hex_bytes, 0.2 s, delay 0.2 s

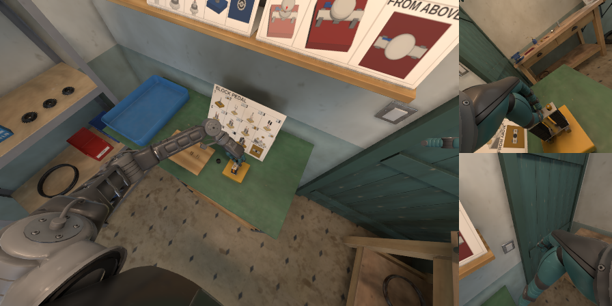R 415 233 134, 0 82 57, 100 0 -1, 96, tips 15 -12 123, 21 106 124, 4 106 125, -13 107 122. L 35 702 302, 16 98 -8, -85 17 49, 5, tips 18 -38 124, 23 -59 125, 5 -58 124, -10 -42 56. Base. Head 31 64. Camera 846, 0 90 44, 100 0 0

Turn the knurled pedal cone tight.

8008008008008008000008008008008008008008008008008008008008077F87F480E84890FFFF7EF7DB7F37FC81B7F67FB8097F2800800800800800800800800
